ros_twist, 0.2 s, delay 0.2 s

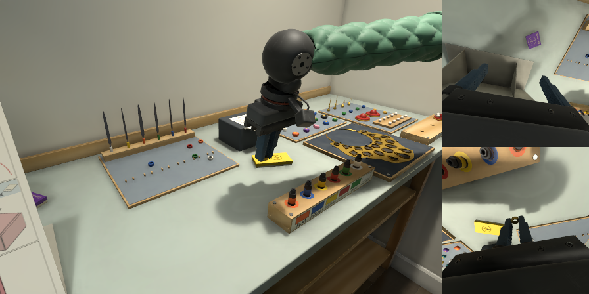R 642 -182 88, 18 0 -98, 0 100 0, 15. L 818 333 237, 0 0 -100, 0 -100 0, 110. Base. Camera 297 182 349, 73 -52 -45, -58 -81 -1

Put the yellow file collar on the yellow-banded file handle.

right_twist: {linear: {x: -0.178, y: -0.097, z: 0.012}, angular: {x: 0.00, y: 0.00, z: 0.00}}
right_gripper: {position: 0.009}
left_twist: {linear: {x: 0.002, y: -0.001, z: -0.001}, angular: {x: 0.00, y: 0.00, z: 0.00}}
left_gripper: {position: 0.110}
cmd_vel: {linear: {x: 0.000, y: 0.000}, angular: {z: 0.00}}
